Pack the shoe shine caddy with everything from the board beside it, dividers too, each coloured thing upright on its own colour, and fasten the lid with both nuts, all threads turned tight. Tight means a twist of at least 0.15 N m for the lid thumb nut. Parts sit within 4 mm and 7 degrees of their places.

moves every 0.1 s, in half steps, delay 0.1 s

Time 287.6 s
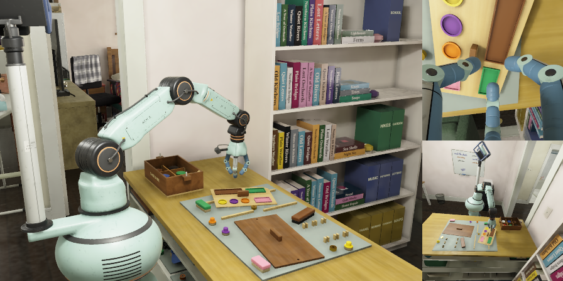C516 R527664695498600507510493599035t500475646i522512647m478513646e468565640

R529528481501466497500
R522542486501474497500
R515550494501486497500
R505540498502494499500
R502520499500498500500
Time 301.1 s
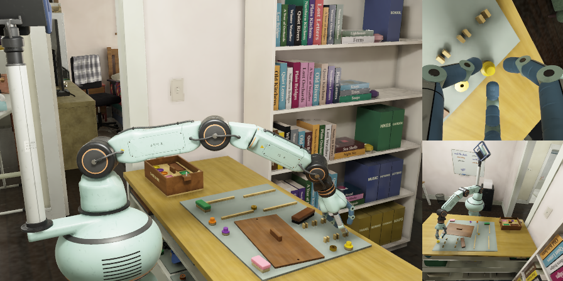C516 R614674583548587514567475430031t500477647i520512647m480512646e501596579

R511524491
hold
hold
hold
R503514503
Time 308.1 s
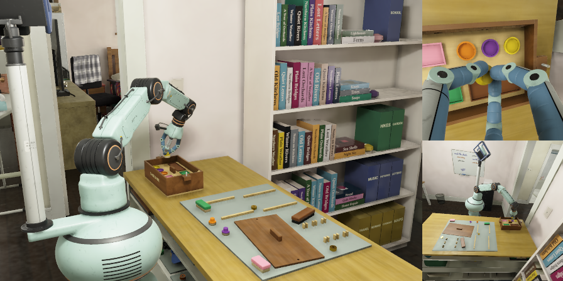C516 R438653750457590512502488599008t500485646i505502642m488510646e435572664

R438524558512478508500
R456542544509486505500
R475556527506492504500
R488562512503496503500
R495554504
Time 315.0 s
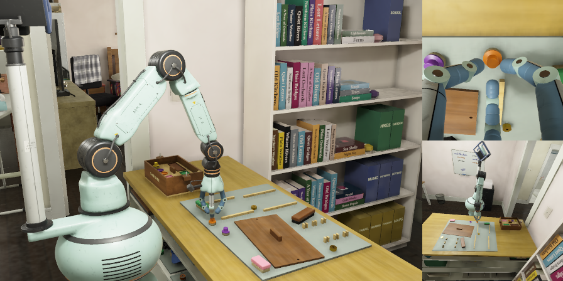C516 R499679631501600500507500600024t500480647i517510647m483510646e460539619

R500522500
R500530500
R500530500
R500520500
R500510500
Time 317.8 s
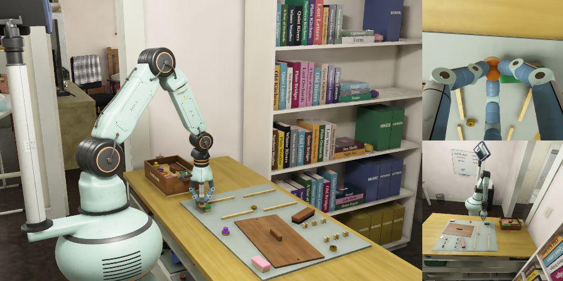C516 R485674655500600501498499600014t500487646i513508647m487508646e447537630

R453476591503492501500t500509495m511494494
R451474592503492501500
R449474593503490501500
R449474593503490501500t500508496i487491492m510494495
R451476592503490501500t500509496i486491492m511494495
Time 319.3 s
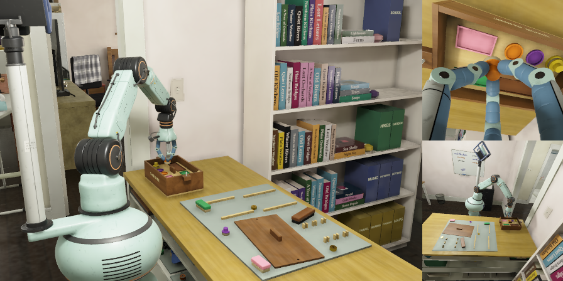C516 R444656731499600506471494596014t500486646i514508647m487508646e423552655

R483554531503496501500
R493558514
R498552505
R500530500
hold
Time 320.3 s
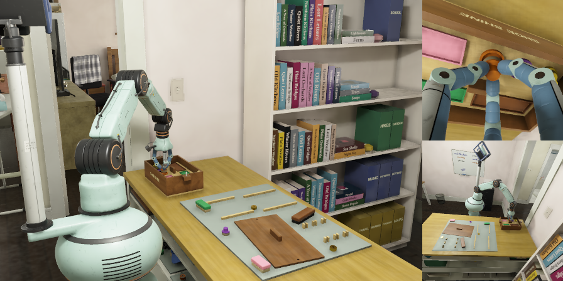C516 R442670736499600507470493595014t500487646i514508647m487508646e423560661

R500510500
R500510500
R500510500
R500508500
hold
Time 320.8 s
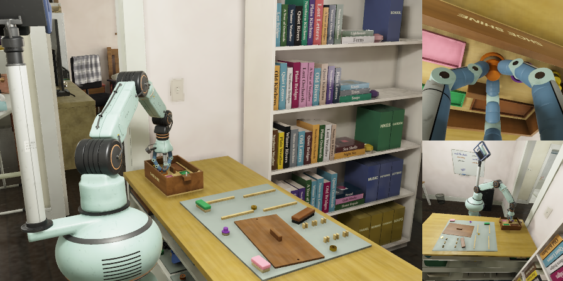C516 R442672736499600507470493595014t500486646i514508647m487508646e423562662

hold
Rt500505498i491495496m505497498
Rt500502499i497498498m502499499
Rt500499500i501501500m499501500
Rt500497500i503502500m497502500
Rt500497500
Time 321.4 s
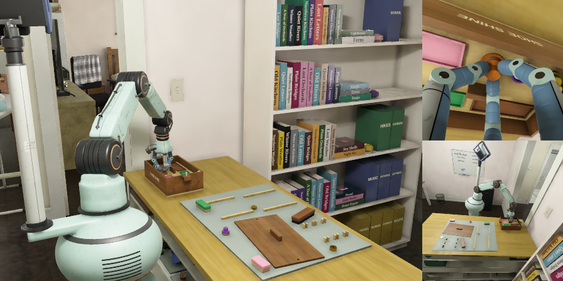C516 R442672736499600507470493595016t500485647i514508647m486509647e423562662

hold
Rt500498500m500499500
Rm500499500
Ri500500499
Rt500499500
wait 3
R501470497
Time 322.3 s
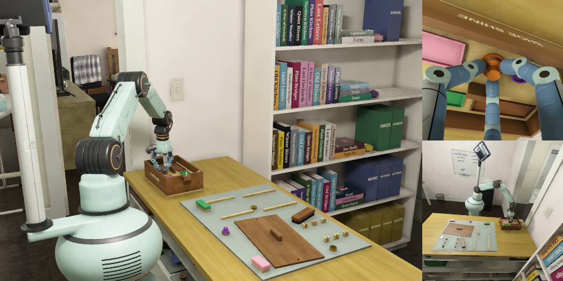C516 R442672736499600507470493595021t500481646i516510646m484509646e423562662

R503438492t500498500i501500500m498501500
R516426471500502500500
R530436445498506501500
R545464423498508501500
R552492409497508499500
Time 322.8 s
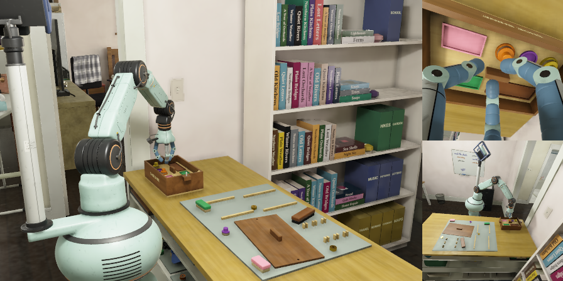C516 R448657725499600507473493596024t500480647i517510646m482510646e424548652

R554508404497508499500
R552512405497508499500
R554514404497508499500
R552516405498508501500
R553516402496508502500
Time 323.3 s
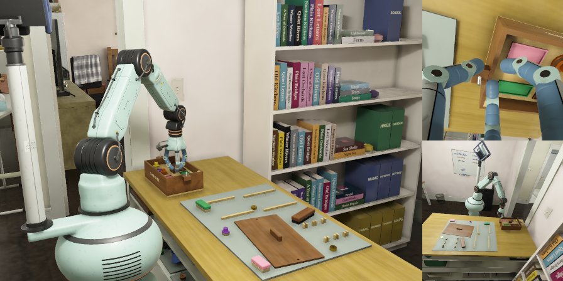C516 R462661699499600506481494598025t500479647i517510646m482510646e431538641

R554514404496508500500
R554514404497508499500
R554514404497508499500
R552514405497508499500
R552514405497508499500
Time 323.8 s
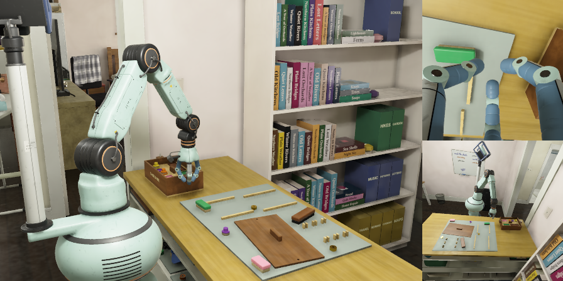C516 R479665669499600504489496599025t500479647i517510646m482510646e439534631

R552514405497508499500
R553516407497510499500
R554516404497510499500
R554514404497508499500
R552514405497508499500
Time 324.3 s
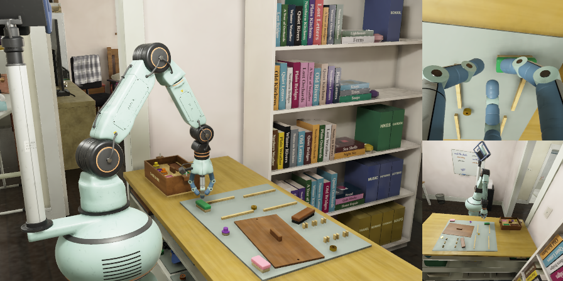C516 R492669646500600503496497600025t500479647i517510646m482510646e450534622

R552516405496508500500
R554516404496508500500
R554516404497508499500
R551516407497508499500
R547516418497508499500
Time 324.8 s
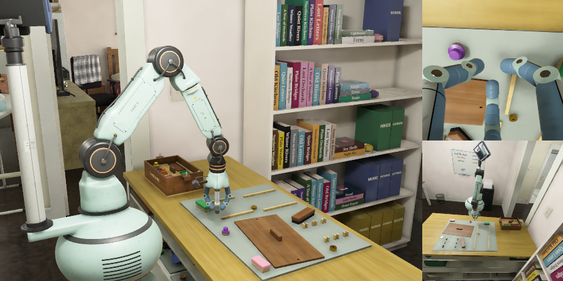C516 R506673620500600502504499600025t500479647i517510646m482510646e462536610

R533528442
R518538468497502499500
R508528488
R501510497499502498500
hold
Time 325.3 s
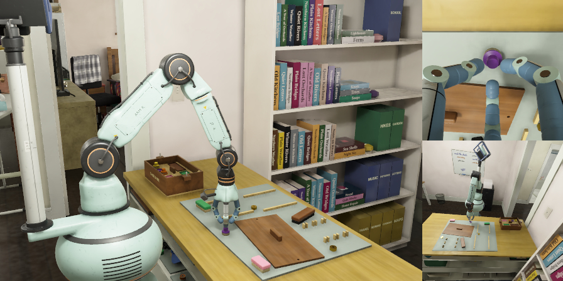C516 R511679611500600500507500600025t500479647i517510646m482510646e469541606

hold
R500514500
R500526500
R500530500
R498528501
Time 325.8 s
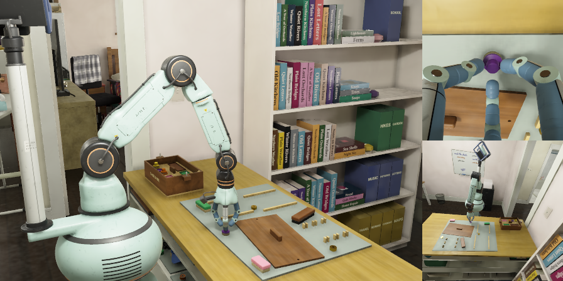C516 R511684611500600500507500600025t500479647i517510646m482510646e471544607

R498516501
hold
R500500500
Rt500505500i496498500m504498500
hold
Rt500505500i496498500m504498500
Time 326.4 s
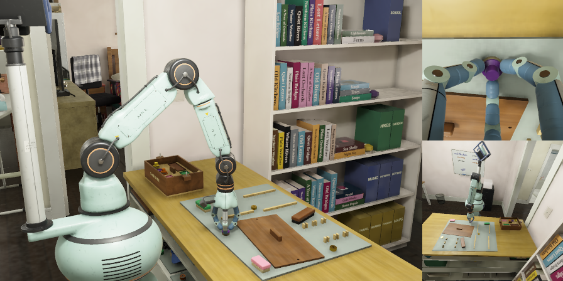C516 R510686611501600500507500600019t500483647i515509647m484509647e473545608

Rt500505500i496498500m504498500
Rt500505500i496498500m504498500
Rt500502499i497498498m503498498
Rt500505497i492495495m508495495
Rt500508495i487493492m513493492
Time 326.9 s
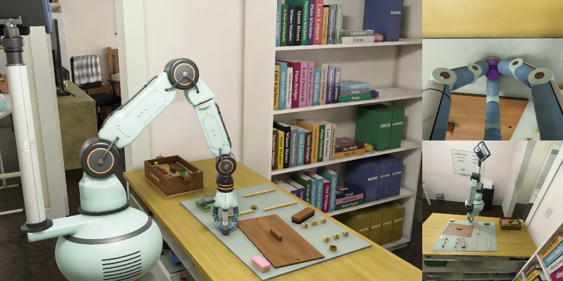C516 R510686611501600500507500600015t500485647i514508647m486508647e473545608

Rt500509495m513493493
Ri487493493
hold
hold
R493478514
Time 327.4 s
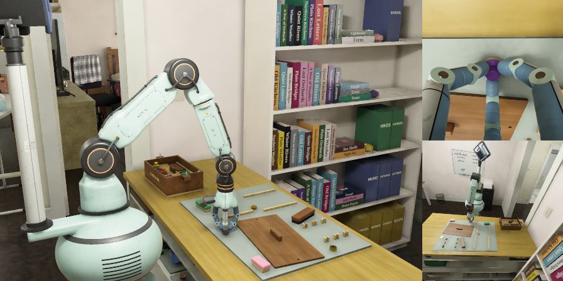C516 R510685611500600500507500600015t500486646i514508647m486508647e473545608

R483458531500498500500
R467460558500496500500
R456474579502496499500
R452480589503496501500
R451480592
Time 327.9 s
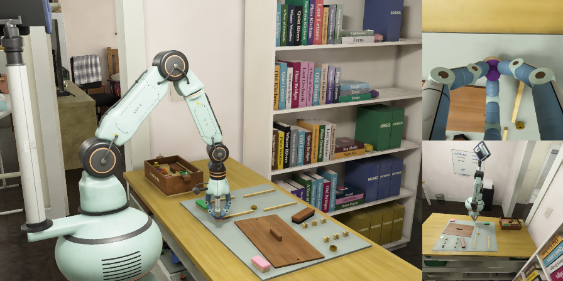C516 R500677630501600501504499600015t500486646i514508647m486508647e461538616

R449480593501496502500
R449480593503496501500
R448482591503496501500
R450480590503496501500
R451480592503496501500
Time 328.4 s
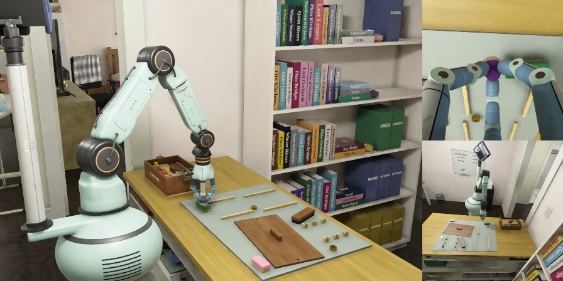C516 R486671655500600502500498600015t500486646i514508647m486508647e448536627

R449480593503496501500
R449480593503496501500
R451480592503496501500
R451482592503496501500
R449482593503494501500
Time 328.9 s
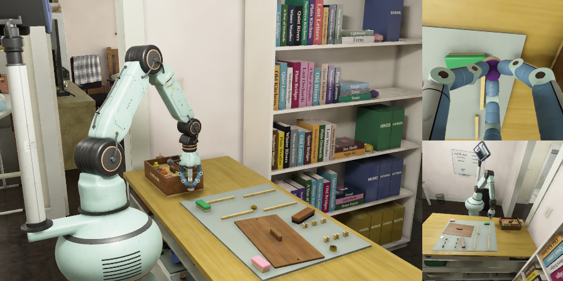C516 R472666681500600503496497600015t500486646i514508647m486508647e437536635

R449480593
R449480593503496501500
R449480593504496500500
R449482593503496501500
R449480593502496499500
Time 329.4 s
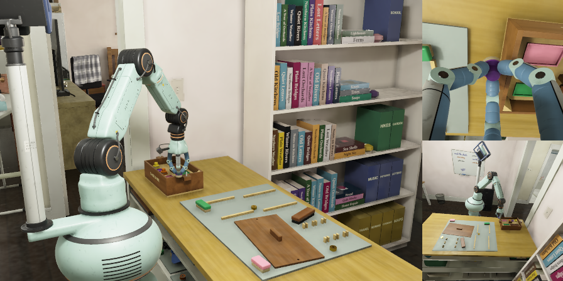C516 R459661704500600505493495600015t500486646i514508647m486508647e429540643

R449480593502496499500
R449480593503496501500
R449482593503496501500
R451482592503496501500
R450484590504496500500
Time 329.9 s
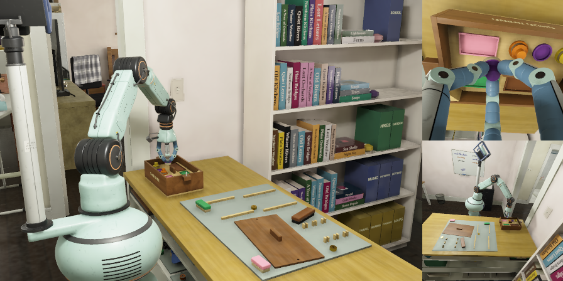C516 R446655729500600506489494599015t500486646i514508647m486508647e423550654

R452498585504496500500
R459518575503496501500
R472540554
R483556531502498499500
R493558514
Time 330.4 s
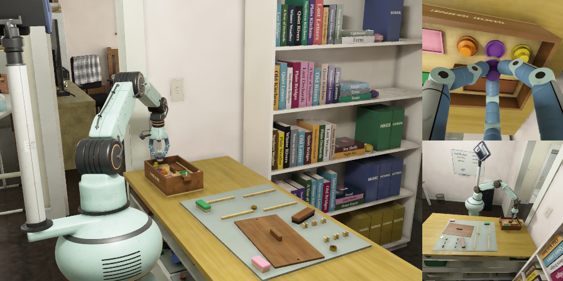C516 R436662746500600507486493599015t500486646i514508647m486508647e420565664

R497550503
R500530500
hold
hold
hold
hold
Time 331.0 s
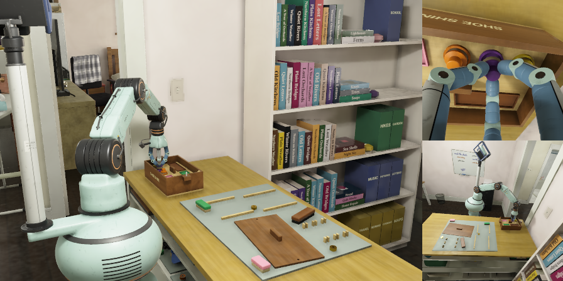C516 R436669747500600508486492599015t500486646i514508647m486508647e420568666

R500504500
R500508500
R500510500
R500510500
R500510500
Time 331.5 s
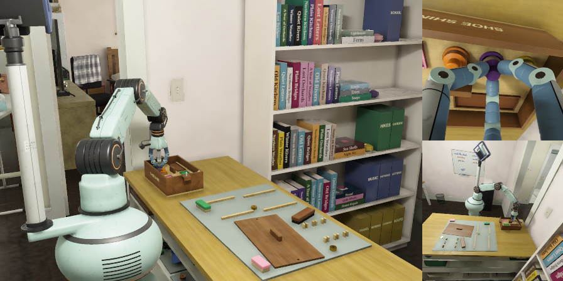C516 R436671747500600508486492599015t500486646i514508647m486508647e420570666

R500508500
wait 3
Rt500507497i489493494m512493494
Rt500502498i494496496m507496496
Rt500497500i500500499m501500499
Rt500495501i502501500m498501500
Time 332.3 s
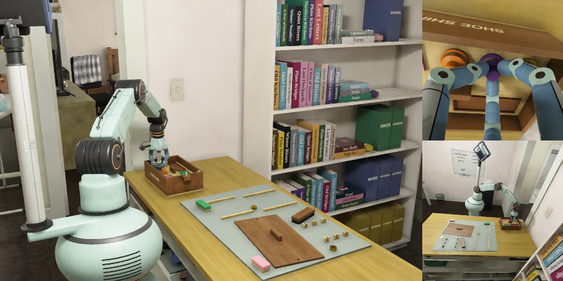C516 R436672747500600508486492599016t500484646i514508646m486508647e420570666

Ri503502500
Rt500497501
Rt500499500i501501500
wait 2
R504470498
R508440494t500494500i505503500m495503500
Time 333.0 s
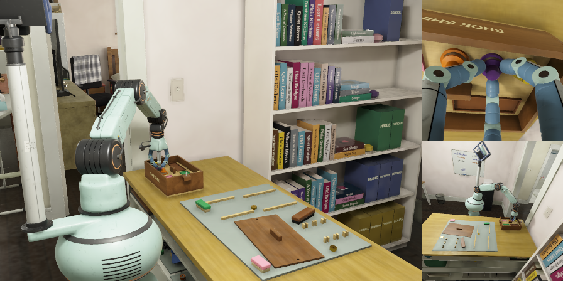C516 R436672747500600507486493599021t500481646i516509647m484509647e420569666

R525428482500504500500t500484500i514508500m486508500
R544436465500508500500
R564458452499512498500
R579484441499514498500
R583502437499516498500
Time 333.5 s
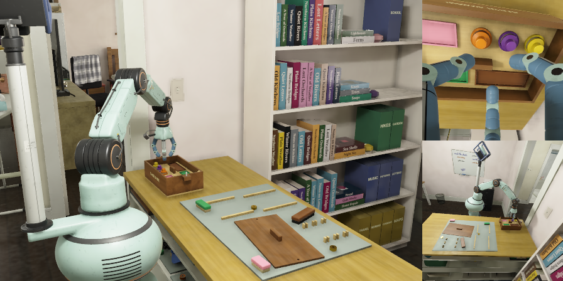C516 R449657736501600508494492600052t500465646i529517647m471517647e425556657

R584508434499516498500
R584510434499516498500
R583510437499516498500
R584512434499514498500
R584510434499514498500
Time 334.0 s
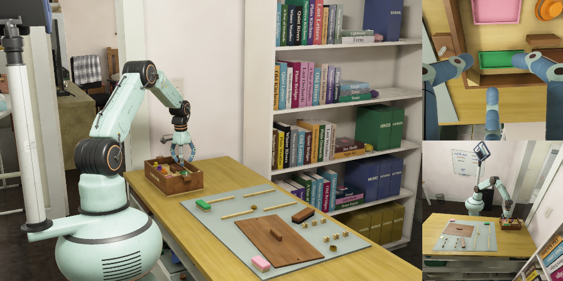C516 R470659720503600508508492599053t500465646i530517647m470517647e435550650

R584510434498516496500
R583510435498516496500
R583510437499516498500
R583510437499516498500
R584510434499514498500
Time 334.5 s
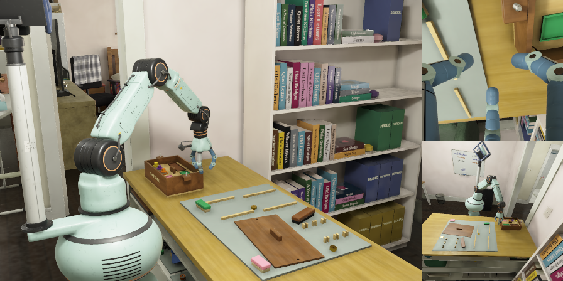C516 R494662702506600507522492597053t500465646i530517647m470517647e447548643

R583510437501514497500
R585510436501516497500
R583510435498516496500
R584510434498516496500
R585510436501514497500
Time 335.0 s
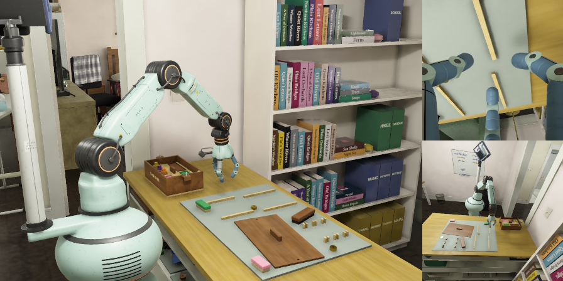C516 R517664684509599506536492593053t500465646i530517647m470517647e459551636

R585510436501514497500
R583512435501516497500
R583512435501516497500
R583510437501516497500
R585510436500516496500
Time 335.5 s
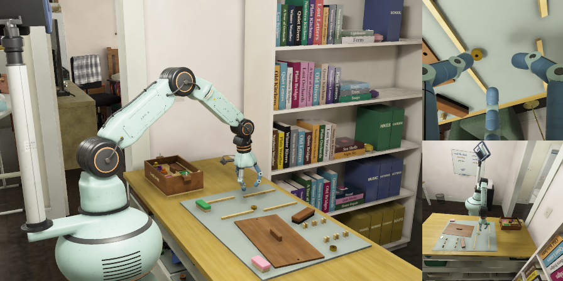C516 R540667667511599506548490587053t500465646i530517647m470517647e472557628

R585510436500516496500
R583510435501514497500
R584510434501514497500
R586512433501516497500
R583512437501516497500
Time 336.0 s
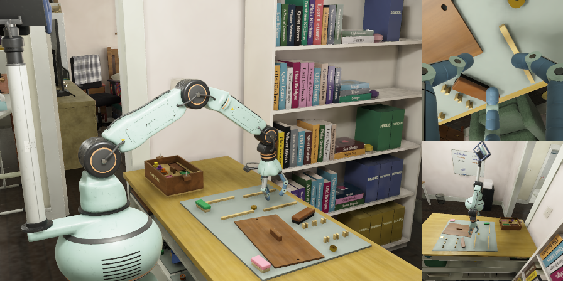C516 R563670648514599505560488579053t500465646i530517647m470517647e485568618

R579512441503514497500
R573514443502512495500
R552526459501508497500
R526536480499506498500
R510526493
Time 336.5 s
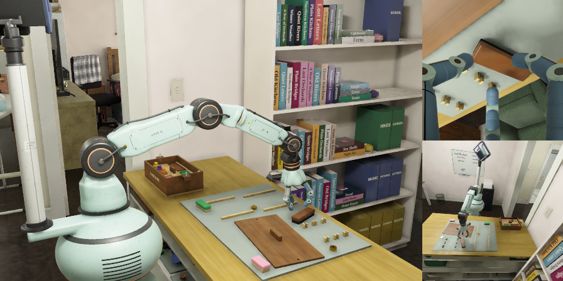C516 R581676634516599504569486571053t500465646i530517647m470517647e493583611

hold
R500500500
hold
R500504500
R500518500
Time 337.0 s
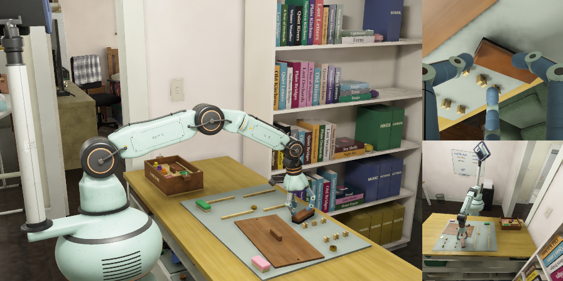C516 R582677634517599504569486571053t500465646i530517647m470517647e494584611

R500534500
R500542500
R500538500
R500522500
hold
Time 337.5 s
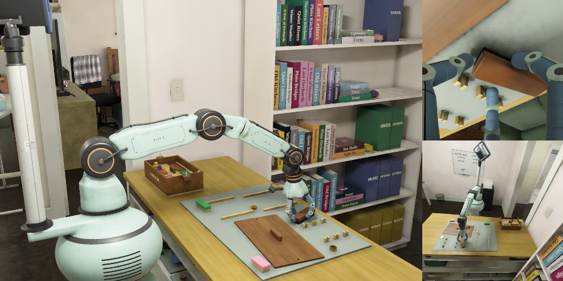C516 R582686634516599504569486571053t500465646i530517647m470517647e495590611

hold
R500500500t500505500i496498500m505497500
hold
Ri496498500m505497500
Rt500505500i496497500m505497500
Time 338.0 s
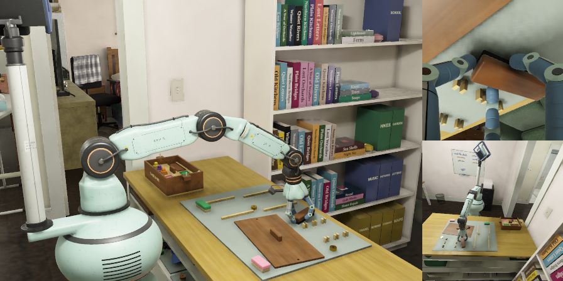C516 R582686634517599504569486571044t500470647i527515647m474515647e495590611

Rt500505500i496497500m505497500
Rt500501500i498499500m503498499
Rt500505498i492496497m508495496
Rt500509496i487493494m513493493
Rt500511496i485492494m515492494
hold
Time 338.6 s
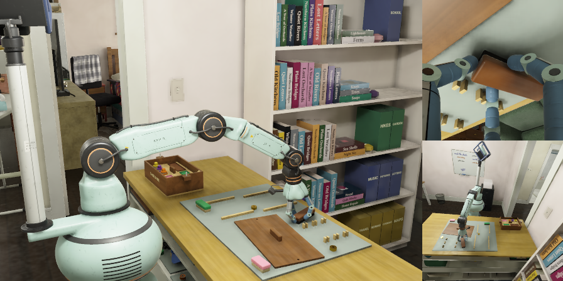C516 R582686634516599504569486571040t500472646i525514646m476513646e495590611

hold
R488478512500496500500
R474458525500492500500
R450458546500486500500
R432472563500480500500
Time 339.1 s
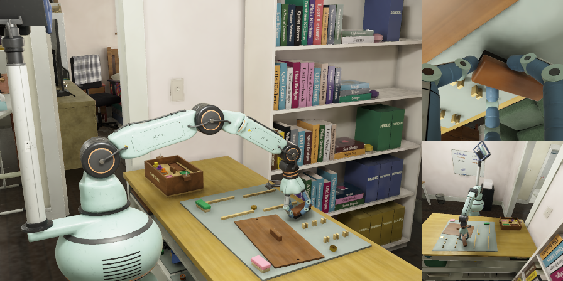C516 R576680639516599505564486575040t500472646i525514646m476513646e491580614

R425480573500478500500
R423482573500476500500
R422482572500476500500
R421480572500478500500
R421480572500478500500
